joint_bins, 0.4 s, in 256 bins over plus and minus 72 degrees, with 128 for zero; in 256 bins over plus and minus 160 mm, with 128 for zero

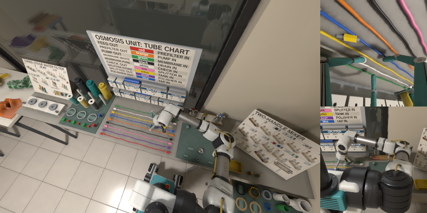R joints 76 10 -81 97 -117 74 157, 479 226 4, 22 38 -90, -34 89 30, 59, tips 0 -36 183, 31 18 184, -31 18 183. Torso joints 311. Base. Camera 99 21 974, 47 19 -86, 36 -93 0

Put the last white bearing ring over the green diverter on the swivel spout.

128 128 128 129 128 128 128 87 128 128 128 128 128 128 128 128 128 128 128 128 128
